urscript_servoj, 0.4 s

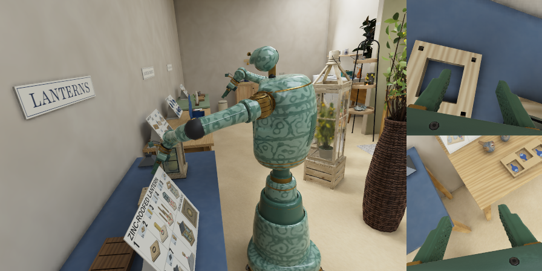R joints 77 74 -49 117 -132 93 2, 508 -359 402, 64 11 -76, 17 -99 0, 66. L joints 84 53 -101 84 -153 71 65, 598 428 139, 47 34 -81, 58 -81 0, 64. Torso joints 379. Base. Camera -246 1218 689, 50 -80 -33, -86 -50 -10
servoj([1.3442, 1.2988, -0.8570, 2.0336, -2.2989, 1.6217, 0.0377]) # right
rq_move(102) # right
servoj([1.4676, 0.9298, -1.7710, 1.4603, -2.6628, 1.2386, 1.1293]) # left
rq_move(107) # left
set_torso([0.379])
set_base([0.000, 0.000, 0.0000])

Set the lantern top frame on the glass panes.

servoj([1.3471, 1.2985, -0.8565, 2.0331, -2.2989, 1.6250, 0.0359]) # right
servoj([1.4066, 0.9035, -1.7916, 1.3476, -2.6440, 1.1081, 1.1777]) # left
set_base([0.000, 0.000, -0.0002])
